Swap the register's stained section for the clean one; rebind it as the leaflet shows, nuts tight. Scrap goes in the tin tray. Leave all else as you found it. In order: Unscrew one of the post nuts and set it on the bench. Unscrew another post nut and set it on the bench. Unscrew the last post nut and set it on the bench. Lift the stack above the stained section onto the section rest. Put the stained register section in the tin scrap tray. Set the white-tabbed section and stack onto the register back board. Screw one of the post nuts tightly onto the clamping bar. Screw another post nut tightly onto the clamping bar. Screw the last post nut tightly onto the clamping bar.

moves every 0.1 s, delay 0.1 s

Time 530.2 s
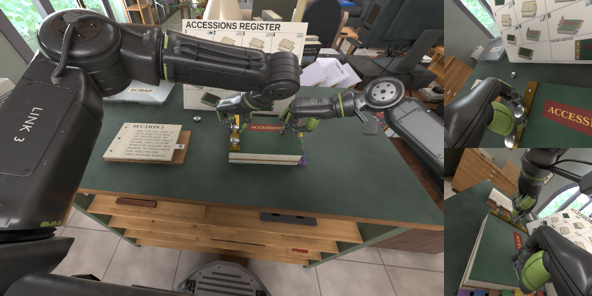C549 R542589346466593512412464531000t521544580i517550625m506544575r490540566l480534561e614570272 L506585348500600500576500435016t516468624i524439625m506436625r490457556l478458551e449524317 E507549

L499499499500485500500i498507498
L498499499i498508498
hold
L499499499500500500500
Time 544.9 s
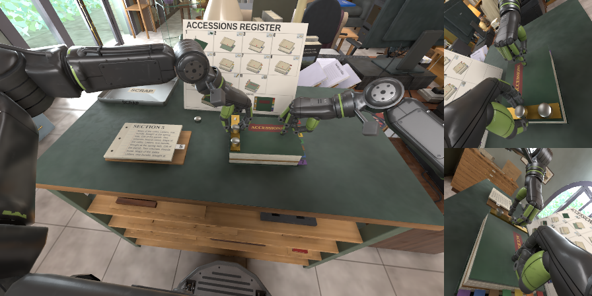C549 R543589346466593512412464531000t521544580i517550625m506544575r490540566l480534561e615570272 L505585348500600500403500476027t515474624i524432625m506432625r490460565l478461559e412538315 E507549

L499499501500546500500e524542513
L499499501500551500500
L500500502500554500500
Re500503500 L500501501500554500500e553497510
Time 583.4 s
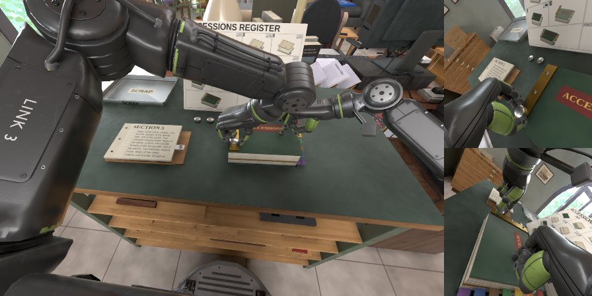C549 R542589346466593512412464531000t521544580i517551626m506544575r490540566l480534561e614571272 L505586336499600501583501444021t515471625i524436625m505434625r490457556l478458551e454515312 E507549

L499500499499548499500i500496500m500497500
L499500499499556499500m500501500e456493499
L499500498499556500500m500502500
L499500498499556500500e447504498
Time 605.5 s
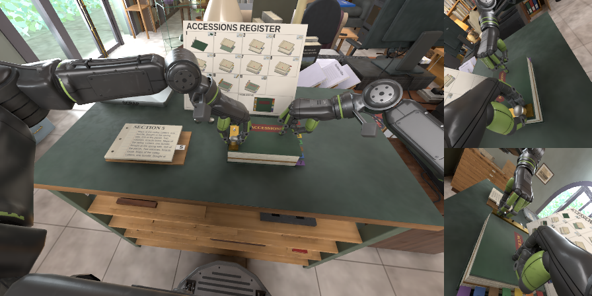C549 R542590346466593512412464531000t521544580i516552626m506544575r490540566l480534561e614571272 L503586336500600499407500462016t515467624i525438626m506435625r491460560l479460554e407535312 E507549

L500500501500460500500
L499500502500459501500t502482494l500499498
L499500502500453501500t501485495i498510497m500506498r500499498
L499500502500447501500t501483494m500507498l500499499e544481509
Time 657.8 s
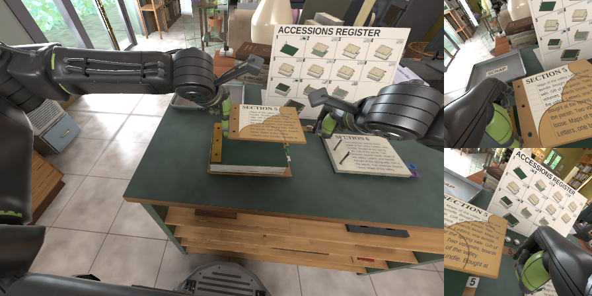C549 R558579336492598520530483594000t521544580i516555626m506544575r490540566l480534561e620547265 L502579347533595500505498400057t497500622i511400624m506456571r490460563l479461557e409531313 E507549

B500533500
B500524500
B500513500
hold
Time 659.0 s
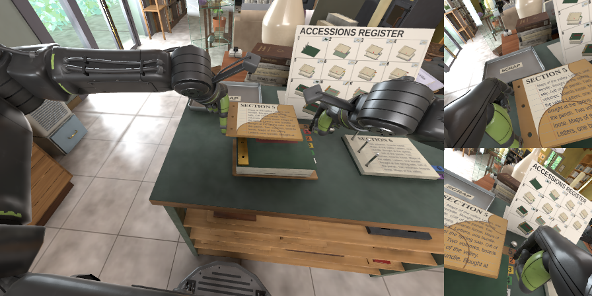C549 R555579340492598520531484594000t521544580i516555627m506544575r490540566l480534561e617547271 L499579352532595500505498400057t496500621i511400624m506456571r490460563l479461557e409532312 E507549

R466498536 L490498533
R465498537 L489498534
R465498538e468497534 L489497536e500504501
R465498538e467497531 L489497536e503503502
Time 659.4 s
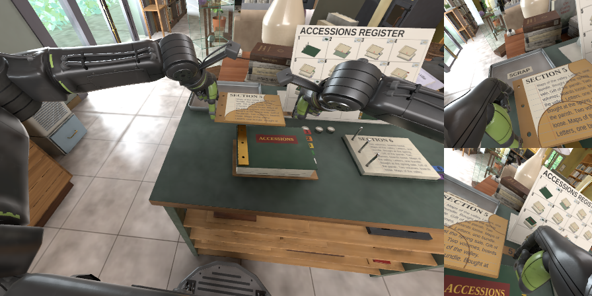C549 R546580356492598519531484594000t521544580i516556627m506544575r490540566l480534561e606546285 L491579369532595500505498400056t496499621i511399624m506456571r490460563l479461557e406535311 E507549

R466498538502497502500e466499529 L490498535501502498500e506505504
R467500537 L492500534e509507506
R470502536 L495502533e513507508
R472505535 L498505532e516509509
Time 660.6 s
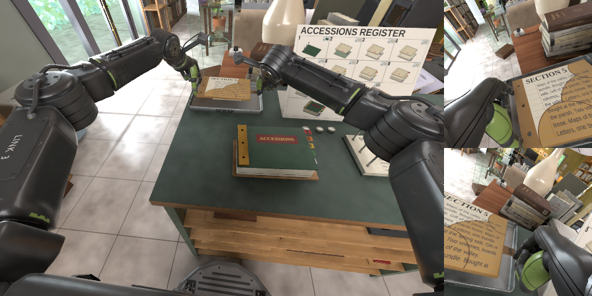C549 R531591401492598519532484593000t521544580i516556627m506544575r490540566l480534561e570552305 L474591413532595499504498400056t496499622i511399624m506456571r490460563l479461557e427547319 E507549

R484502506 L513501505
L514499498501501498500
R486497498 L514497496
hold
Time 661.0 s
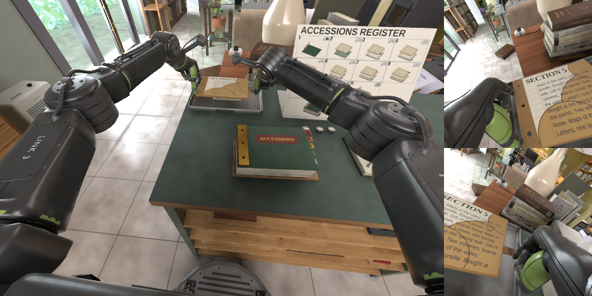C549 R530593404492598520532484593000t521544580i516556627m506544575r490540566l480534561e568552305 L473592416532595499504498400056t496499622i511399624m506456571r490460563l479461557e431548320 E507549

hold
R486503494501497501500 L515503494
R486508491502498500500 L515509491501502497500
R486509492 L515511491
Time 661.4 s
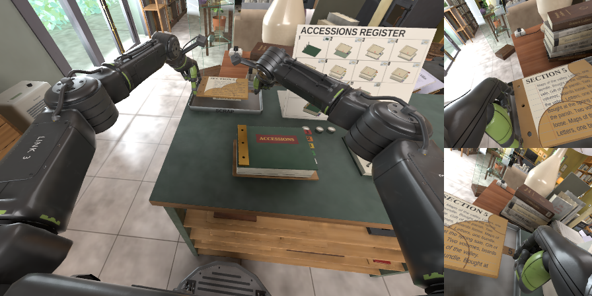C549 R530594403493598520532483593000t521544580i516556627m506544575r490540566l480534561e569554305 L473594416532595500504498400056t496499621i511400624m506456571r490460563l479461557e428549320 E507549

R486508495 L515509494
R486509497 L515508495
R487509498 L515508496
R486507498e493502501 L514508496
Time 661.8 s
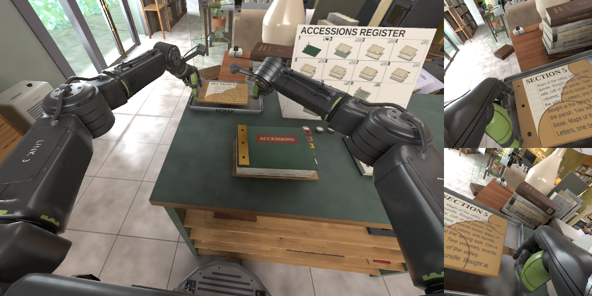C549 R530599402494598521532482593000t521544580i516556627m506544575r490540566l480534561e569556305 L473599415533594500503499400056t497499622i511399624m506456571r490460563l479461557e428552319 E507549

R486506497 L514507496
R486503497 L514503495
hold
L514497496501501498500
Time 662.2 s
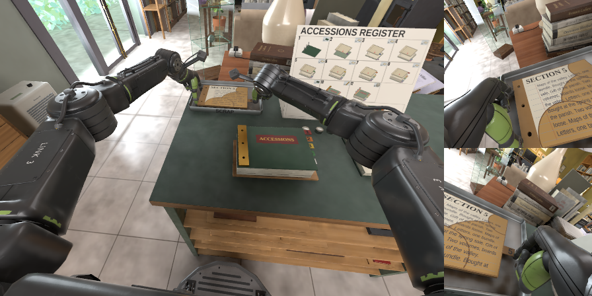C549 R530603402494598521532482593000t521544580i516556627m506544575r490540566l480534561e569557305 L473602415533594500503499400056t497499622i511399624m506456571r490460563l479461557e428553319 E507549

R486497498
hold
hold
R488497498 L512497497501502498500
R490498499 L509497497501504498500
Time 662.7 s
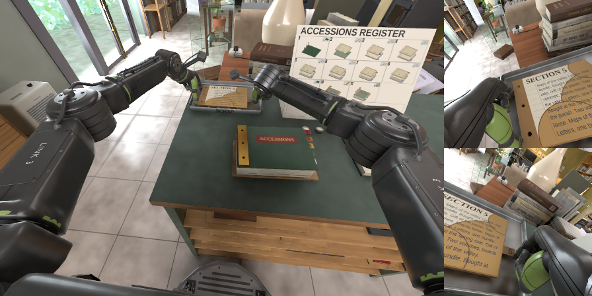C549 R530603402494598521532482593000t521544580i516555627m506544575r490540566l480534561e569557305 L473602415533594500503500400056t497499622i511400624m506456571r490460563l479461557e427554319 E507549

R492498500501498501500 L506498498501504499500
R493498500 L504498499501504499500
R495498500500499501500 L503498499501504499500
R497498500 L501498499501504499500
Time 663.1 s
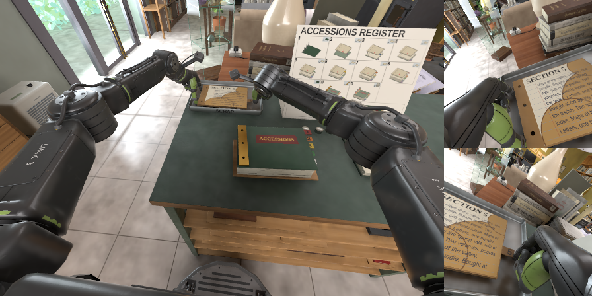C549 R530603403494597521532482593000t521544580i516552626m506544575r490540566l480534561e569557305 L472602416533594500497501400057t504501623i512402625m506456571r490460563l479461557e428555319 E507549

R499498500500499500500 L500498499502503499500i502505501m500500499r500499499
R500499500 L499498499502503500500i502504501
R501499500500500500500 L497498500502503500500
R503499500 L496499500501503500500i501501500
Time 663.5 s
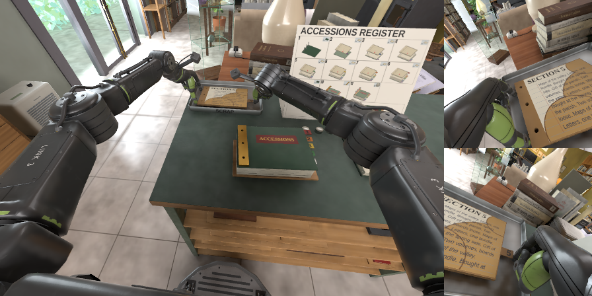C549 R531603404494598521532482593000t521544580i517549625m506544575r490540566l480534561e568557305 L470603416533594499492502400054t511500624i514406626m506456570r490459562l479461557e428556319 E507549

L497499499
R502499499 Lt502502500i500498499m500500504r500501503l500500502
hold
hold
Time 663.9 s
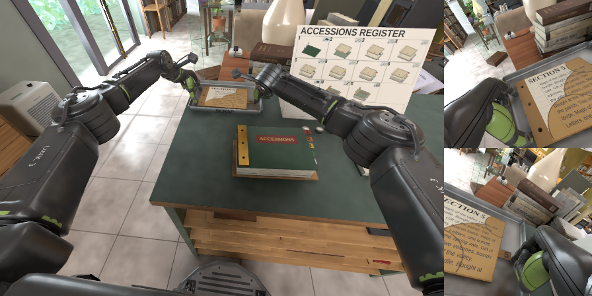C549 R531603404494598521532482593000t521544580i517547624m506544575r490540566l480534561e568557305 L469603416533594499490503401054t515500624i515406626m506456573r491460564l479461558e428556319 E507549

Li500499500r499500501l500500501
Lt500502500i500498500l500500501
R502493498 L499492498t500504500i500497500
R503484498 L498483498
R504473498 L497473497
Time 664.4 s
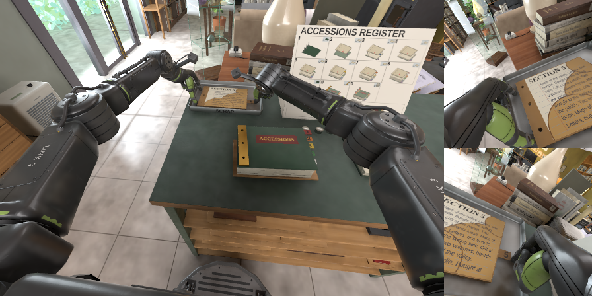C549 R532601404494598521532482593000t521544580i517547624m506544575r490540566l480534561e569556305 L469601416533594499490503401060t515504624i515402625m506456574r490460566l478461559e428554319 E507549

R503466497 L497466496
R496466490 L491466490500500499500
R487471480 L482471481500500498500
R478481471500500501500 L471482471499500497500
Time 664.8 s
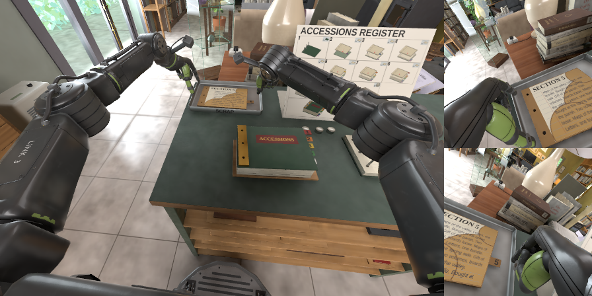C549 R531588401494598521532482593000t521544580i517547624m506544575r490540566l480534561e571550304 L466588414534594499490503401061t515505624i515402625m506456574r490460566l478461559e418549317 E507549

R471490464501499502500 L465492463499500495500
R468497461 L462498460499500494500
R469498460500499502500e501499500 L462499460499500494500
R468498460e498497500 L463499460499500495500e455505465
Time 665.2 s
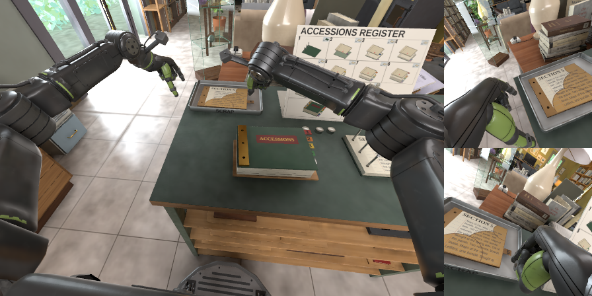C549 R518584387492597522531481593000t521544580i517547624m506544575r490540566l480534561e575549304 L451584399541591499491503400061t515505624i515402625m506456574r490460566l478461559e394551305 E507549

R469498460500499502500e495499502 L463500459499500495500e458503464
R468497460500499502500e491498503 L463498460499500494500e463503462
R468497460500499502500e489497503 L462499460498501494500
R468498460500499502500 L462499461498501495500
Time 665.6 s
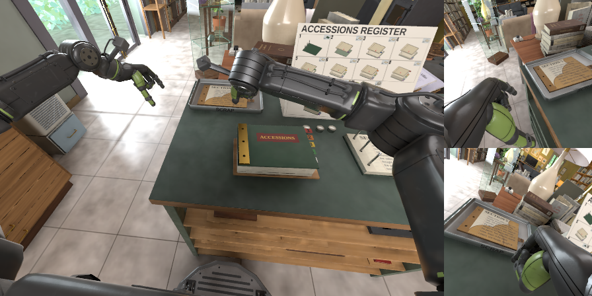C549 R504582370488597523531481593000t521544580i517547624m506544575r490540566l480534561e573547305 L435583383548588499492503400061t515505624i515402625m506456574r490460566l478461559e377551287 E507549

R469498461 L463499462499500495500
R469497461500499502500 L464498461499500495500
R468497461500499502500 L464499461499500495500
R469497462500499502500e474496504 L465498462499500495500
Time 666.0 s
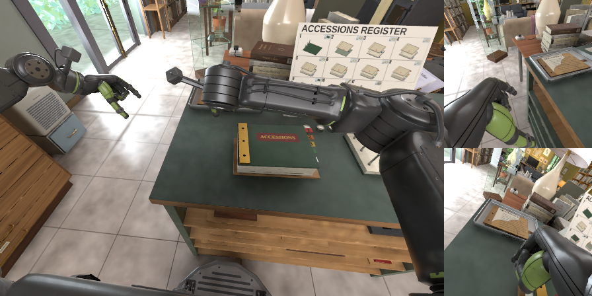C549 R492581355486596523530482594000t521544580i517547624m506544575r490540566l480534561e567547306 L421582368553585498492503400061t515505624i515402625m506456574r490460566l478461559e369551273 E507549

R471497463500499502500 L465498464499500495500
R476497468e476493502 L470498469499500495500
R480498474500499501500e477487500 L476498474499500496500
R488498484e486489500 L486499484
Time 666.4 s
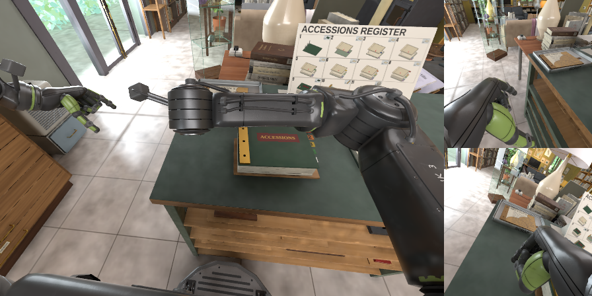C549 R478580339483596524529482594000t521544580i517547624m506544575r490540566l480534561e555543308 L405582352560580498493502400061t515505624i515402625m506456574r490460566l478461559e364549253 E507549

Re495496500
R501499499
hold
hold
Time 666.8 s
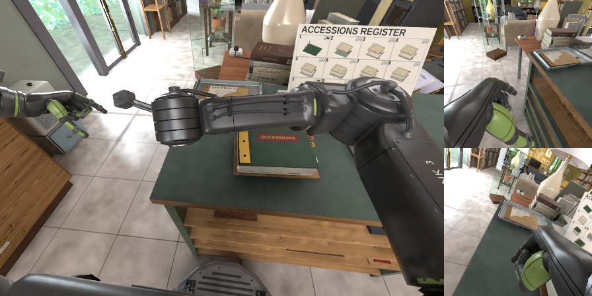C549 R476580336482596524529482594000t521544580i517547624m506544575r490540566l480534561e554542308 L402582349561579497493502400061t515505624i515402625m506456574r490460566l478461559e364549252 E507549

hold
L501498498
L502498498
R502499499 L502498498
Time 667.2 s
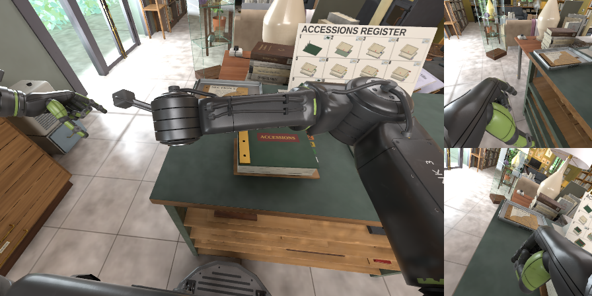C549 R475580336482596523529482594000t521544580i517547624m506544575r490540566l480534561e554542308 L402582349561579497493502400061t515505624i515402625m506456574r490460566l478461559e364549251 E507549

hold
hold
hold
B500497500
B500489500
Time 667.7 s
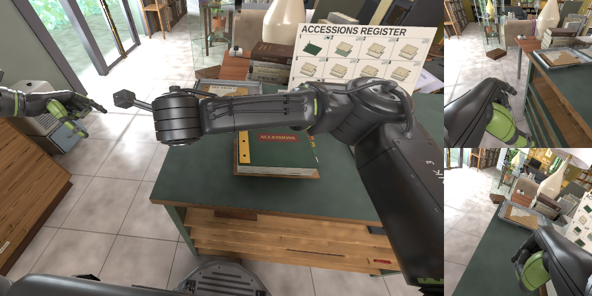C549 R476580336482596523529482594000t521544580i517547624m506544575r490540566l480534561e554542308 L403582349561579497493502400061t515505624i515402625m506456574r490460566l478461559e364549251 E507549

B500479500
B500469500
B500460500
B500452501
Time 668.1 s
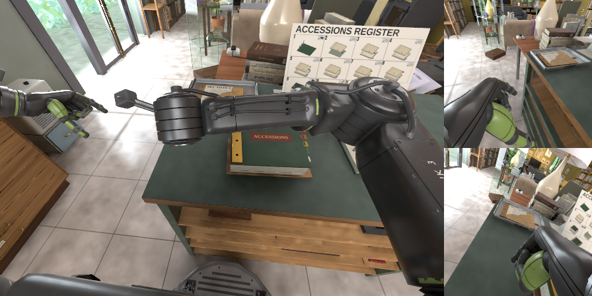C549 R477580336482596523529482594000t521544580i517547624m506544575r490540566l480534561e558542307 L403582349561579497493502400061t515505624i515402625m506456574r490460566l478461559e367549251 E507549

B500445501
B500440501
B500436500
B501433500
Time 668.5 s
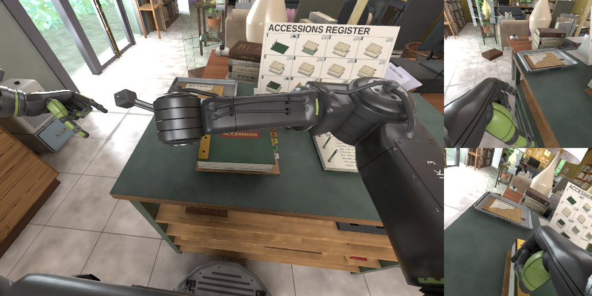C549 R476580336482596523529482594000t521544580i517547624m506544575r490540566l480534561e559542307 L403582349561579497493502400061t515505624i515402625m506456574r490460566l478461559e368549251 E507549

B501432500
R499499499 B500431501
B500434501
B500438501
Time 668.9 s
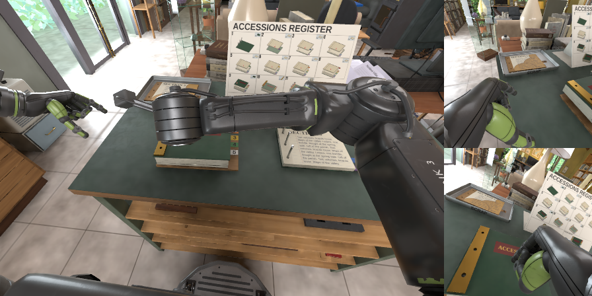C549 R476580336482596523529482594000t521544580i517547624m506544575r490540566l480534561e557542307 L402582349561579497493502400061t515505624i515402625m506456574r490460566l478461559e367549251 E507549

B500442500
B500448500
B500455500
B500463501
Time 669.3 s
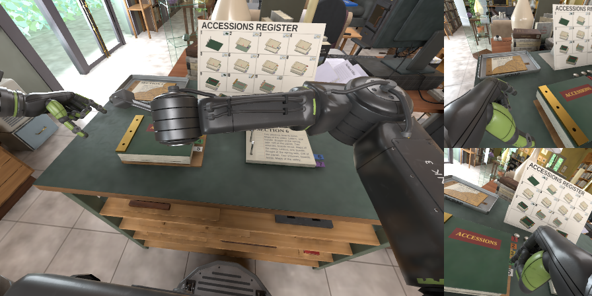C549 R475580336482596523529482594000t521544580i517547624m506544575r490540566l480534561e555542307 L402582349561579497493502400061t515505624i515402625m506456574r490460566l478461559e365549251 E507549

B500473501
B500483500
B500493500
hold
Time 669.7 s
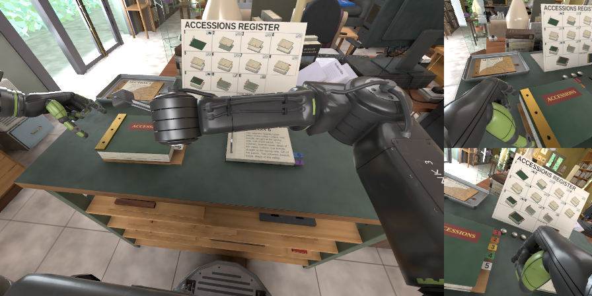C549 R475580336482596523529482594000t521544580i517547624m506544575r490540566l480534561e552542308 L402582349561579497493502400061t515505624i515402625m506456574r490460566l478461559e363549251 E507549

hold
hold
hold
hold
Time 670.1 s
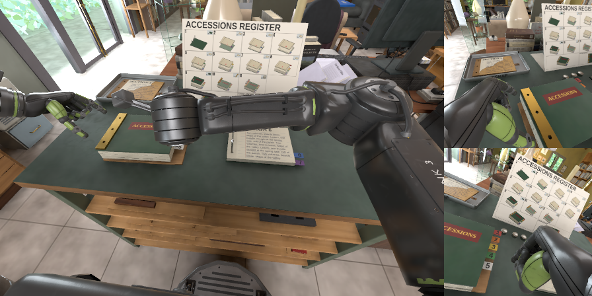C549 R476580336482596523529482594000t521544580i517547624m506544575r490540566l480534561e554542308 L403582349561579497493502400061t515505624i515402625m506456574r490460566l478461559e364549251 E507549

hold
hold
hold
R499509499e497499500 L501508499
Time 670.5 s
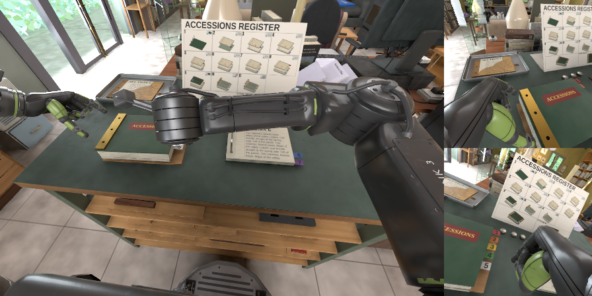C549 R476580336482596523529482594000t521544580i517547624m506544575r490540566l480534561e554542308 L402582349561579497493502400061t515505624i515402625m506456574r490460566l478461559e364549251 E507549

R497519500e494502500 L502517499
R495525501 L502522498499500500500
R494527501499500500500 L502524498
R495525501 L502522499
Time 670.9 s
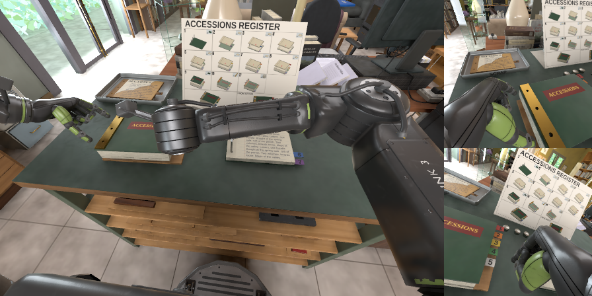C549 R474588337482596523529483594000t521544580i517547624m506544575r490540566l480534561e552545308 L403589349561579496493501400061t515505624i515402625m506456574r490460566l478461559e364549252 E507549

R496521500500499501500 L502518499
R498511499 L501509499
R500502499500500500500
R501499499 L501499498
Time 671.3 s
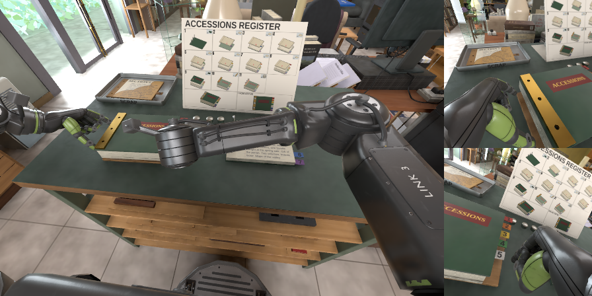C549 R472595337482596522528483594000t521544580i517547624m506544575r490540566l480534561e551549308 L403596349561579496493501400061t515505624i515402625m506456574r490460566l478461559e364549252 E507549

hold
hold
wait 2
R502499499
hold
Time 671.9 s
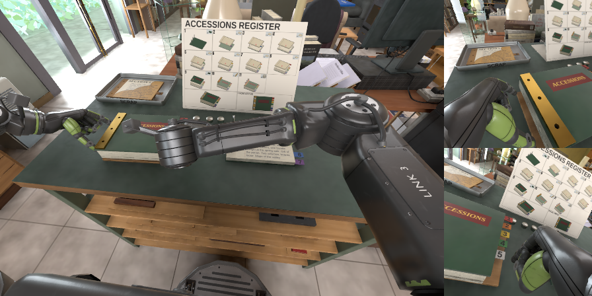C549 R472596337482596522529483594000t521544580i517547624m506544575r490540566l480534561e551549308 L403596349561579496493501400061t515505624i515402625m506456574r490460566l478461559e364549252 E507549

hold
hold
R496502499 L505502499
R491504499 L509505499499499500500
R490503499 L510504498
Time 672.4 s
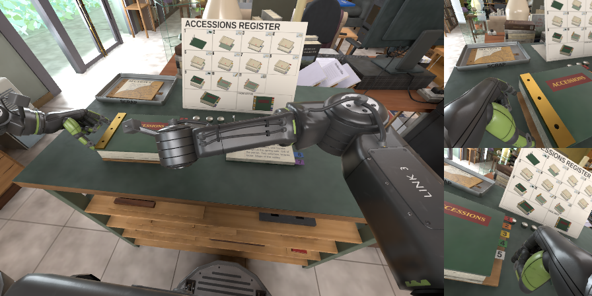C549 R471596337482596522528483594000t521544580i517547624m506544575r490540566l480534561e549550308 L404597349561579496493501400061t515505624i515402625m506456574r490460566l478461559e364549252 E507549

R493501499 L509500498
R495500498 L508498498499499500500
R495499498 L508497497499498500500
hold
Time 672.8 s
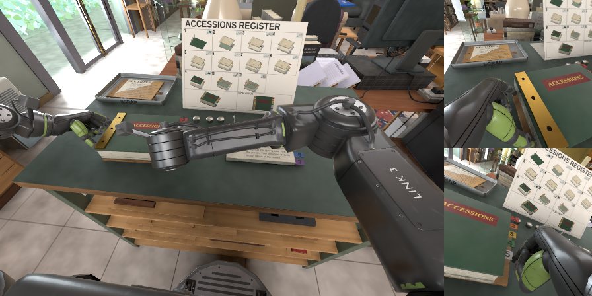C549 R468597337482596522529483594000t521544580i517548625m506544575r490540566l480534561e546550308 L407598348561579496495499400061t513505624i514402625m506456574r490460566l478461559e364549252 E507549

R496499498 L506499498
Lt506500501i503500501
hold
Lt506499501i503502501
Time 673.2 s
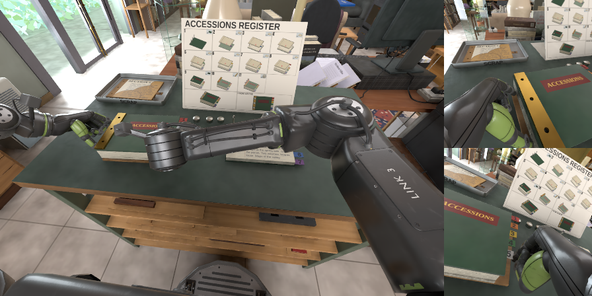C549 R468597337483596523529483594000t521544580i517549625m506544575r490540566l480534561e546551308 L407597348561579496496499400061t510504624i513401625m506456574r490460566l478461559e364549252 E507549

R495498497 L508498497499499500500t505498501i502504501m500500499r500499499l501500499
R492498496e492496500 L512497496498497500500m500500498r500499498l501500498
R490499496 L514497496497496499500m500500497
R488499496 L516498495496495499500r500500498
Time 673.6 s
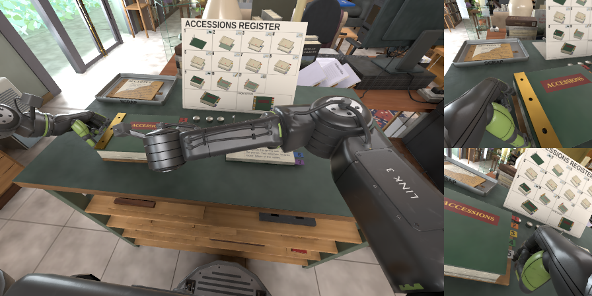C549 R467598337483596523529483594000t521544580i517551626m506544575r490540566l480534561e544550308 L408597348560580497500497400060t505503624i511401625m506456573r490459564l479460558e364549251 E507549

R486498495 L517498495495495499500
R485498494 L519498495496495499500
hold
R486499496 L517500496
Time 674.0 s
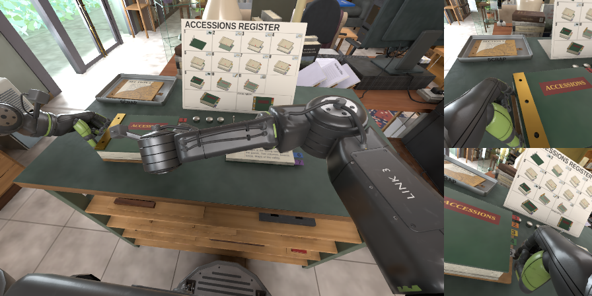C549 R466598336485596523531483594000t521544580i516557627m506544575r490540566l480534561e543550308 L409597347559581498508492401058t494500622i511399624m506456571r490460563l479461557e363549250 E507549

L516500497499501497500
hold
hold
R487496497 L517496497
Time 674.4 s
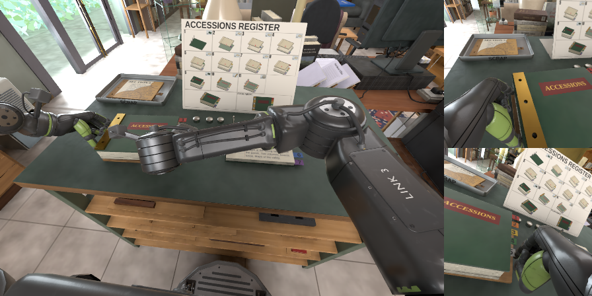C549 R466598336485596523531483593000t521544580i516557627m506544575r490540566l480534561e542550308 L409597347559581498509491401057t494499622i510398624m506456571r490460563l479461557e363549251 E507549

R487493497 L517492497499500497500
R488489497 L517488498499499497500
R489486496 L518485497499500498500
R489483495 L518483496
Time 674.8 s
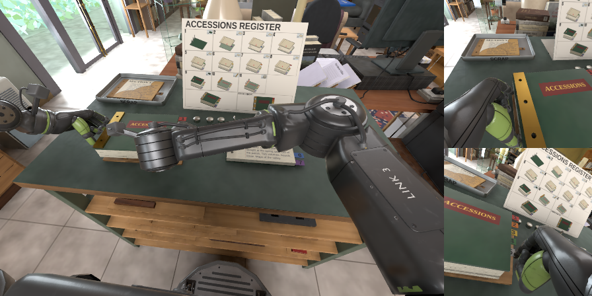C549 R466596336485596522531483594000t521544580i515559627m506544575r490540566l480534561e543549307 L410594347559581498511489401056t492498622i510397624m506456571r490460563l479461557e364548250 E507549

R489481495 L518482496500501497500
R488481496 L517482497
R488482497 L517482498
R488481497 L517483498
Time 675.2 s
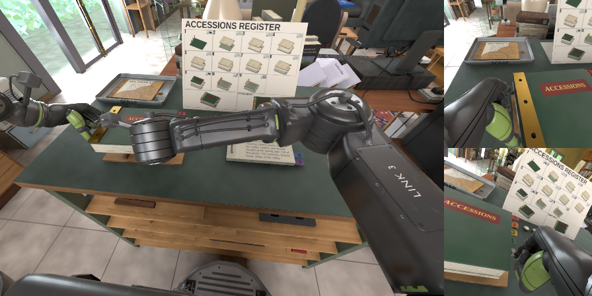C549 R466590336485596522531483594000t521544580i515559627m506544575r490540566l480534561e543546307 L410587347559581498511489401056t492498622i510397624m506456571r490460563l479461557e364548250 E507549

R489481496e495489499 L517483498
R489481496e493485498 L517482497e500501504
R489481496e492483497 L517482497
R488482496e493485497 L517484497
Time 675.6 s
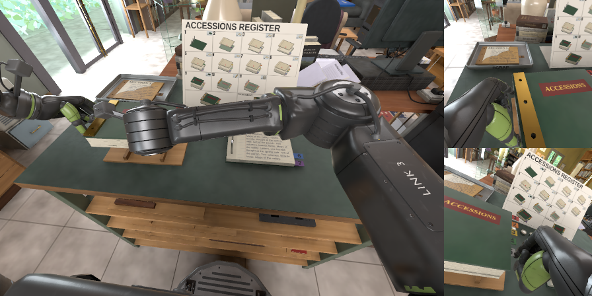C549 R466584336485596522531483594000t521544580i515559627m506544575r490540566l480534561e543541307 L410582347559581498511489401056t492498622i510397624m506456571r490460563l479461557e364548250 E507549

R488482496e493484497 L516483498
R489488496 L517488498
L517494497
hold
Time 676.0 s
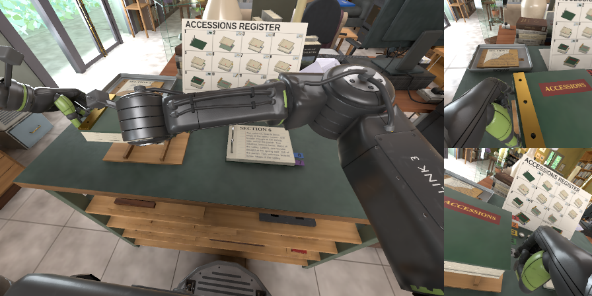C549 R466580336485596522531483594000t521544580i515559627m506544575r490540566l480534561e543537306 L410578347559581498511489401056t491498622i510397624m506456571r490460563l479461557e364548251 E507549

hold
R498496496 L526496497
R508496496 L536496497501502497500
R515496496501497503500e517493500 L542496498
R517496496e520485498 L544497498
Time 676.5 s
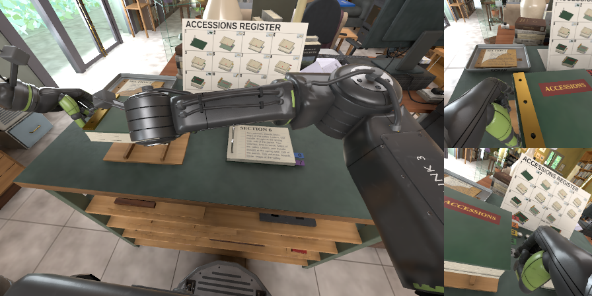C549 R471580335485596523531483594000t521544580i515559627m506544575r490540566l480534561e550536307 L415578347559581498511489401056t491498622i510397624m506456571r490460563l479461557e364548253 E507549

R519496496501497502500e520486497 L546497497
R520496496 L547497497501502497500
R522495497 L548496497
R522496497 L549496497
